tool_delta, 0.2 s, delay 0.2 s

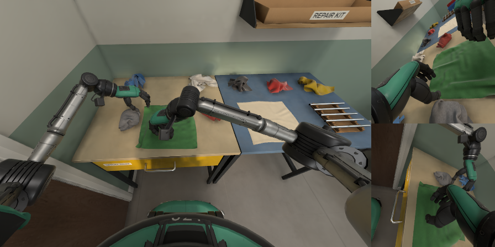R -88 417 266, 3 100 -1, -91 4 41, 41, tips 15 19 124, 21 75 125, 4 75 125, -13 76 122, -28 77 109. L -214 433 435, 21 98 8, -89 22 -41, 40, tips 15 -19 124, 21 -74 125, 4 -75 125, -13 -75 122, -28 -77 109. Base. Head 0 46. Camera 1300, 0 79 61, 100 0 0

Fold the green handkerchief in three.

R426493501493500528499t500501500i500500500m500500500r500500500l500499500 L482478500497495479501t500500500i500499500m500500500r500499500l500500500 B500500500
